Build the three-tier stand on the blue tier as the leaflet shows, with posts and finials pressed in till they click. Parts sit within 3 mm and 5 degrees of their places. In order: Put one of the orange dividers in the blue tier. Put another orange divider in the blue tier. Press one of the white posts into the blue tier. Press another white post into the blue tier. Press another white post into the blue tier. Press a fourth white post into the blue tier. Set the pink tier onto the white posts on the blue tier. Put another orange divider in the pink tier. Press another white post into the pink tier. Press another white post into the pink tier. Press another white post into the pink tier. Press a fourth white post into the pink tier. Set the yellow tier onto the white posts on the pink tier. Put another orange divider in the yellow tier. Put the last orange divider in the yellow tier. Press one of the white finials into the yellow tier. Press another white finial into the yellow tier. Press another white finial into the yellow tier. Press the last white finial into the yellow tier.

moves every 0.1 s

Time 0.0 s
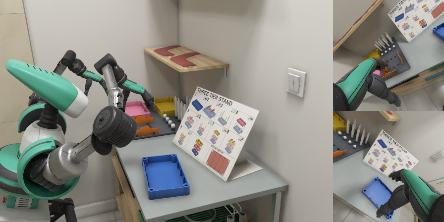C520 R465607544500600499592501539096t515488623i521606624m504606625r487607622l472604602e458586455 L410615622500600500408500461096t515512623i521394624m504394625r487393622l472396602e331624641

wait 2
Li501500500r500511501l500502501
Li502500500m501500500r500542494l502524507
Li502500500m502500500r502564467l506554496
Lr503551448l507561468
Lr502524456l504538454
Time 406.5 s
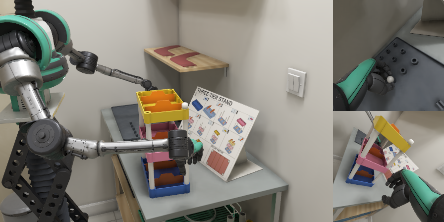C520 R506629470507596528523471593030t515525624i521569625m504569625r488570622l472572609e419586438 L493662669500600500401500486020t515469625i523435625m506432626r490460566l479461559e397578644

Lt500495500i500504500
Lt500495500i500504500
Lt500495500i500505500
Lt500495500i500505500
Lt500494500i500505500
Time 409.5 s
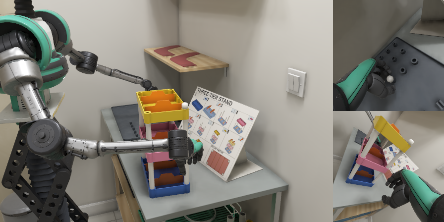C520 R506629470507596528523471593030t515525624i521569625m504569625r488570622l472572609e419586438 L493662669500600500401500486037t515478624i523428625m506424625r490460565l478461559e396578644

Lm500504500
Lm500503500
hold
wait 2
L500495500
L500490500
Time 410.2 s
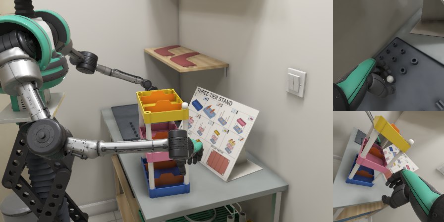C520 R506629470507596528523471593030t515525624i521569625m504569625r488570622l472572609e419587438 L493662669500600500401500486035t515478624i523428625m506428625r490460565l478461559e396578644

L500483501
L499477501500499500500
L492474503500496500500
L485475505500492500500
L476478509500487501500
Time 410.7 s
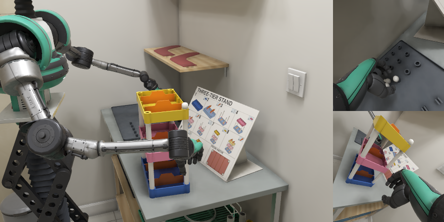C520 R506629470507596528523471593030t515525624i521569625m504569625r488570622l472572609e419586438 L491652670500600500402500482035t515478624i523428625m506428625r490460565l478461559e389572651

L472480512500483501500
L480488514500481500500
L493498515500481500500e497497502
L509508517499481500500
L518513517500482501500
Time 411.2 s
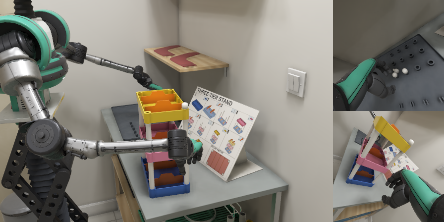C520 R506629470507596528523471593030t515525624i521569625m504569625r488570622l472572609e419587438 L483647677500600500413500451035t515478624i523428625m506428625r490460565l478461559e383568654

L519513512500486501500
L513509508500491500500
L506505504
L501501501501498500500
L500500500
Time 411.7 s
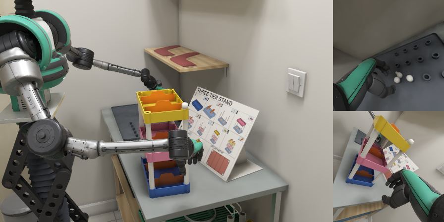C520 R506629470507596528523471593030t515525624i521569625m504569625r488570622l472572609e419587438 L489651681500600500421499438035t515478624i523428625m506428625r490460565l478461559e391574649

hold
hold
hold
hold
hold
L501502500
